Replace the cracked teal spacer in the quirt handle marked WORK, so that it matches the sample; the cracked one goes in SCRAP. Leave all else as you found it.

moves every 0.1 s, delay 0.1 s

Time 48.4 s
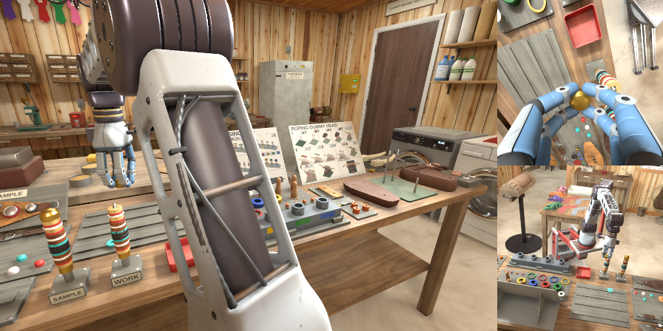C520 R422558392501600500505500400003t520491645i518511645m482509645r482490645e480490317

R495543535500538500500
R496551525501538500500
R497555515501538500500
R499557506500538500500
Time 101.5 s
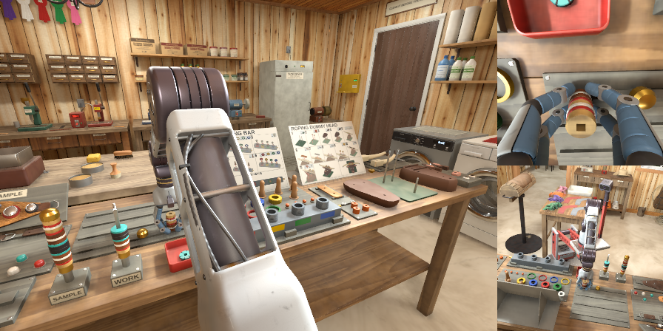C520 R440610418500600500408500460013t518486647i518515647m482515647r482485647e479507342

Rt500503498i500495498
Rt500504498i500494497m500494497r500505497
Ri500495498r500505498
R500497500
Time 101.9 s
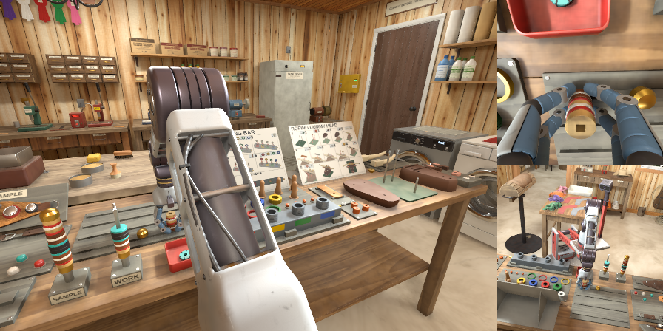C520 R440610418500600500408500460010t518487646i518513646m482513646r482487646e479507342

R500491500
R500482500
R500473500
R500464499
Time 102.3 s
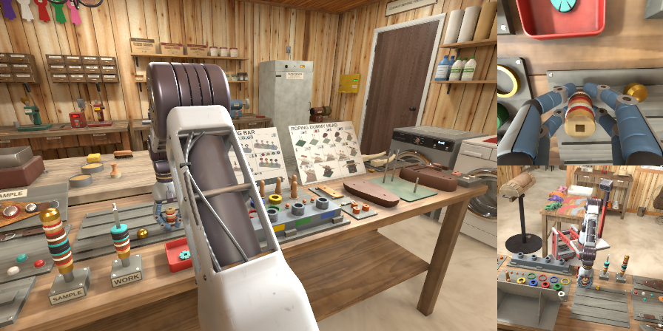C520 R440605418500600500408500460010t518487646i518513646m482513646r482487646e479505341

R499456498
R499452495
R497451491
R496453487t500504498i500495498m500495498r500506498
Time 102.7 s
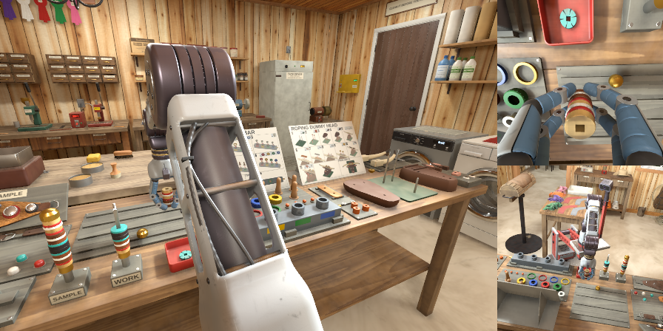C520 R440585417500600500408500460010t518487646i518513646m482513646r482487646e481500336

R494456481t500505498i500494498m500494498r500507498
R492459475i500493497m500493497
R489464469t500505498m500492497
R488470464t500504499i500494498m500494498r500505498
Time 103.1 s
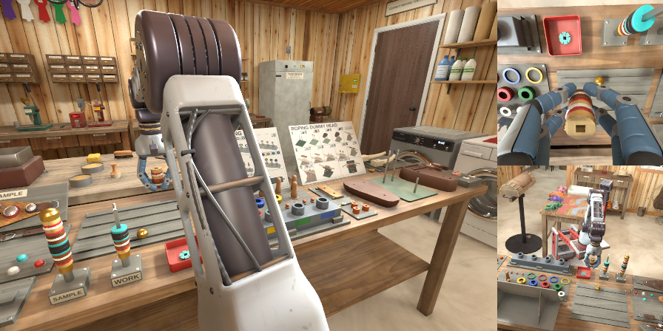C520 R437566408500600500408500460009t519488646i518512645m482513646r482488646e483494327

R486476459t500503499i500496499m500496499r500504499
R486482456
R485488455
R485493456m500495498r500505498
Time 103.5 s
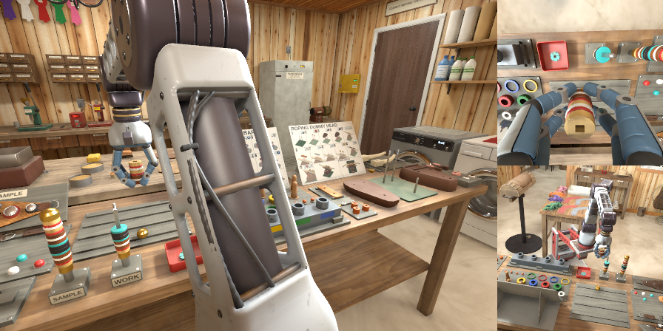C520 R431557390500600501408501460009t519488646i518513646m482513646r482487646e485487315

R487498460
R490504469
R494511481
R497513491
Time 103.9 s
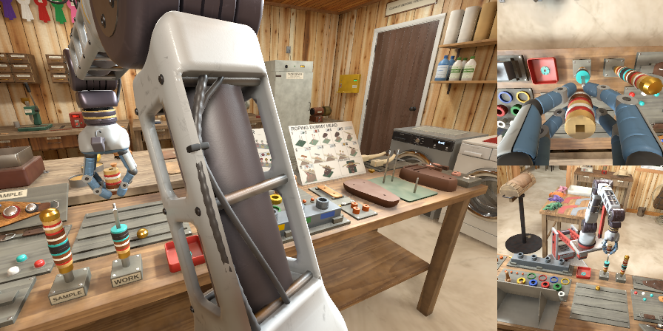C520 R425557374500600501408501460009t519488646i518513646m482513646r482487646e487483304

hold
hold
hold
hold
R500505500
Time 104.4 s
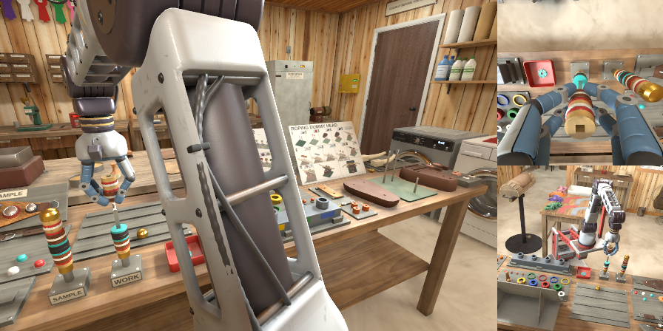C520 R425560373500600500408500460009t519488646i518513646m482513646r482487646e487483303

R500510500
R500512500
R500512500
R500512500
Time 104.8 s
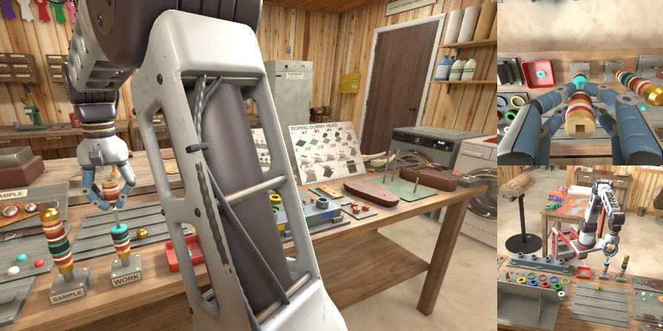C520 R425563373500600500408500460009t519488646i518513646m482513646r482487646e487483304

R500512500
R500514500
R500517500
R499519500
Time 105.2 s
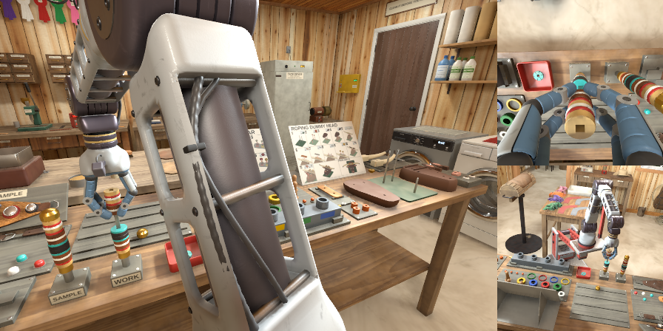C520 R425569373500600500408500460009t519488646i518513646m482513646r482487646e486483305

R500519500
R500515500t499502499i501495498m501495498r501504498
R500511500i501497499m501497499r501503499
R500506500t500501500i500499500m500499500r500501500
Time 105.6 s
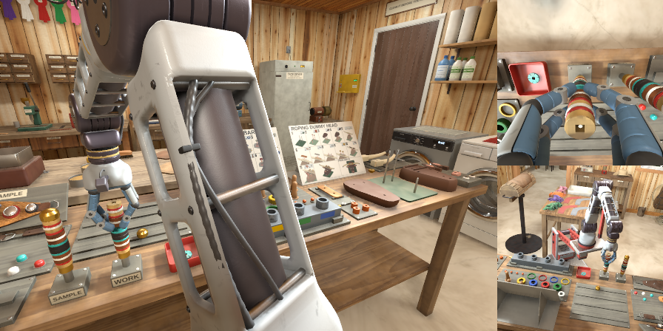C520 R425577373500600500408500460009t519488646i518513646m482513646r482487646e485484306

R500503500t501500500i500501500m500501500r500500501
Rr500499500
Rt500499500i500501500m500501500
R500500500i500501500m500501500r500499500
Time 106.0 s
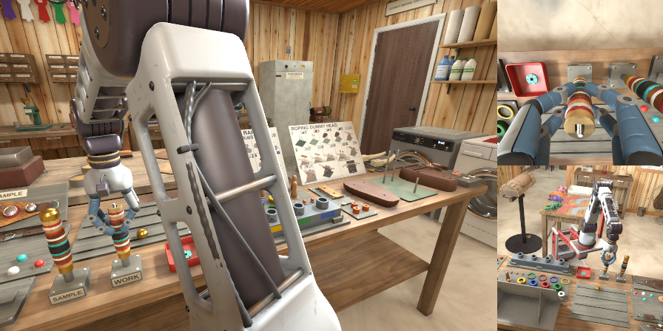C520 R425579373500600500408500460011t519487646i518514646m482514646r482486647e484484306

Rt499496500i500503500m500503500r500497500
Rt499491500i500508500m500508500r500492500
Rt499488500i500511500m500511500r500489500
Rt500493500i500507500m500507500r500492500
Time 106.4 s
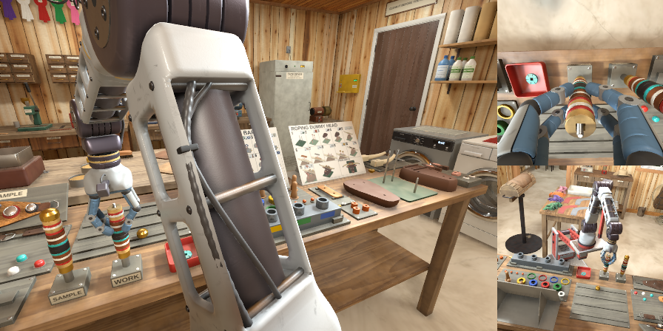C520 R425579373500600500408500460018t519483646i518517646m482517646r482483646e484484307

Rr500496500
hold
hold
R500499500
R500490500
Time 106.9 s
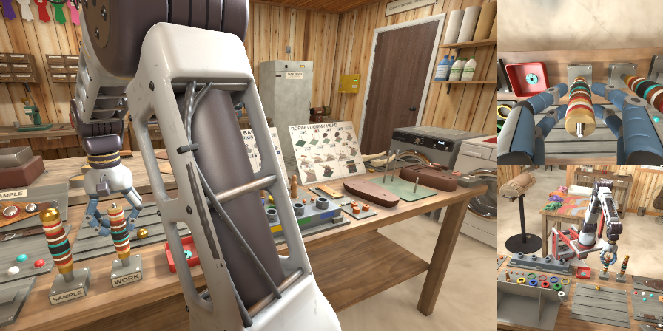C520 R425579373500600500408500460032t519476646i518524646m482524646r482476646e484484306

R500477500
R500463500
R500455501
R499460506
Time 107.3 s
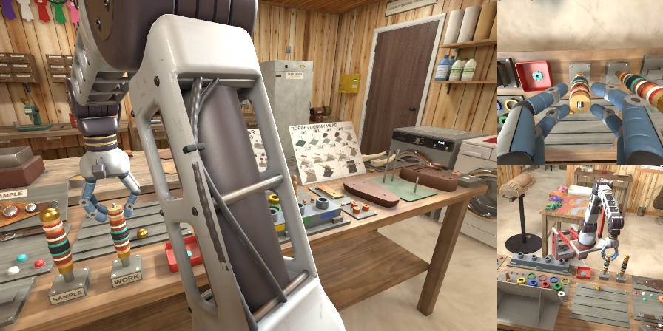C520 R425567373500600500408500460032t519476646i518524646m482524646r482476646e486483305

R498472513
R496487528
R494499542
R492511550
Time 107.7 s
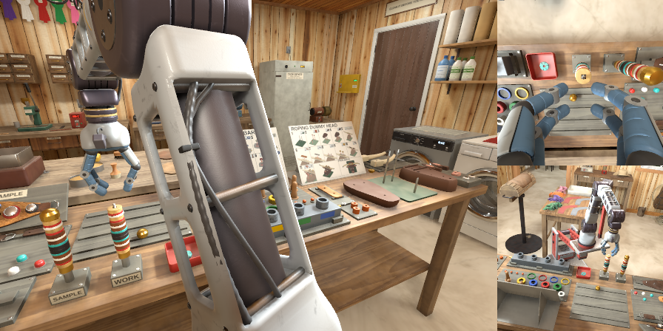C520 R423556382500600500408500460032t519476646i518524646m482524646r482476646e485485308

R493518550
R494530544
R494539537
R495546527
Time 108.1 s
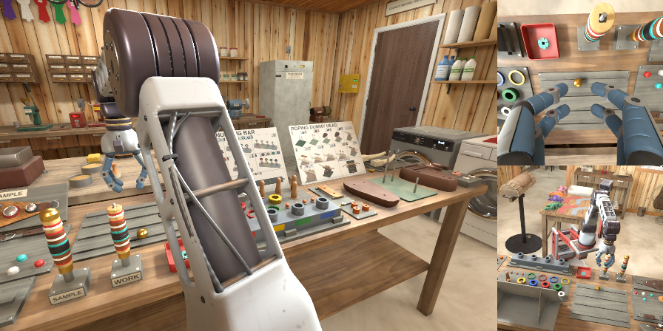C520 R421566402500600499408500460032t519476646i518524646m482524646r482476646e477495324

R497550519
R499552510
R499552504
R500542500
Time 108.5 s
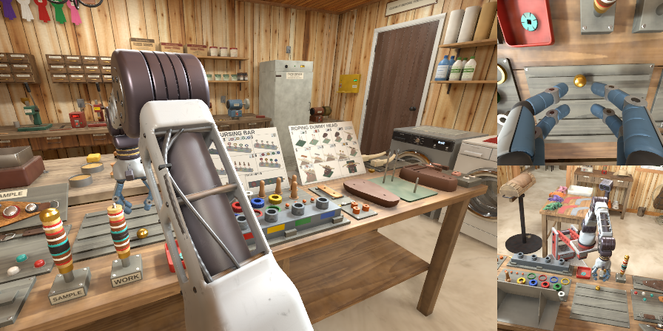C520 R420588409500600500408500460032t519476646i518524646m482524646r482476646e472502333

R500530499
R500515500
R500505500500501500500
hold
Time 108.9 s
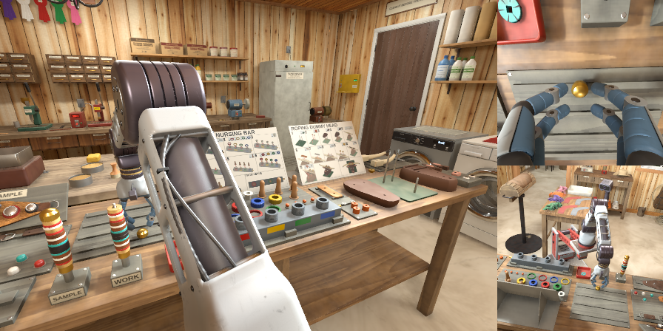C520 R420600409500600500408500460032t519476646i518524646m482524646r482476646e470505336

hold
R500511501t500501500r500501500
R500522501t500504500i500496500m500496500r500504500
R500523500t500502499i500497499m500497499r500504499
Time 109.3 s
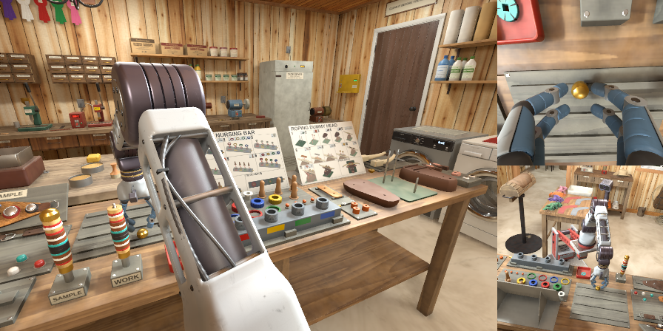C520 R420603409500600500408500461032t519476646i518524646m482524646r482476646e470506336

R500515500t500506499i500491498m500491498r500509498
R500509500t500502501i500499501m500499501r500501501
R500505500t500504501i500497501m500497501r500503501
Rt500506500i500496501m500496501r500502501
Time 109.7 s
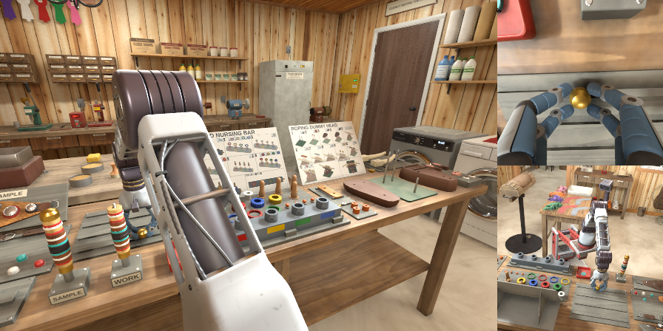C520 R420609409500600500408500461022t519481646i518519646m482519646r482481646e469508338

Rt500505500i500496500m500496500r500505500
Rt500505500i500496500m500496500r500505500
Rt500499500i500496500m500496500r500505500
Ri500496500m500501500r500505500
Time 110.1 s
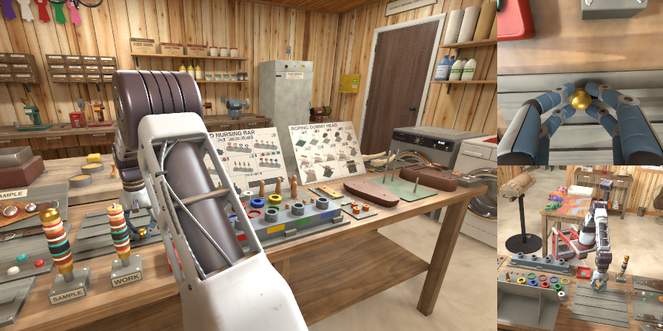C520 R420609409500600500408500461013t519486647i518515646m482515646r482486647e469508338

Ri500495500m500501500r500505500
Ri500495500r500506500
Rt500501500i500498499m500498500r500502499
Rt500506498i500492496m500492497r500508496
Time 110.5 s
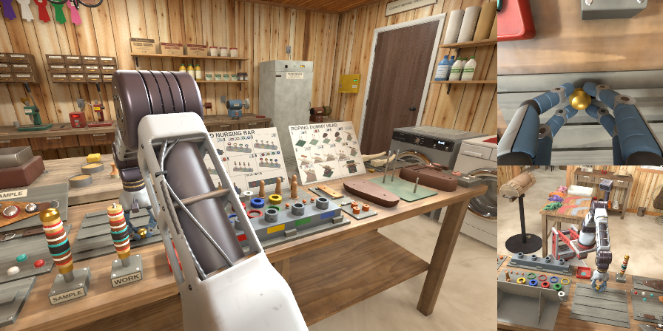C520 R420609409500600500408500461012t519484646i518513647m482516646r482489648e469508338

Rt500510497i500486494m500485495r500514493
R500498500500499500500t500511495i500483492m500484493r500518491
R500489500500498500500t500509496r500517492
R500478500500494500500i500484493m500487495
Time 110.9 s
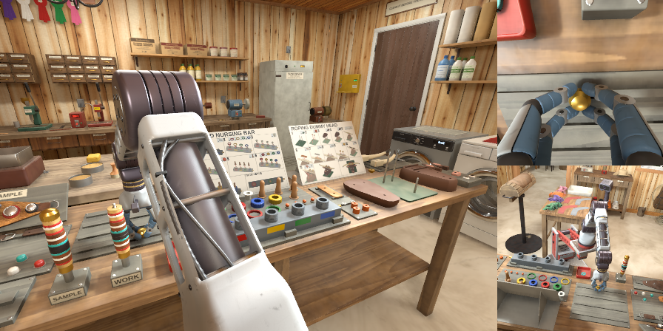C520 R420608409500600500408500460005t519489645i518510646m482509645r482491646e469508338

R500463500500483500500m500488495
R500451500500472500500t499508497
R500445499500467500500
R500444497500465500500
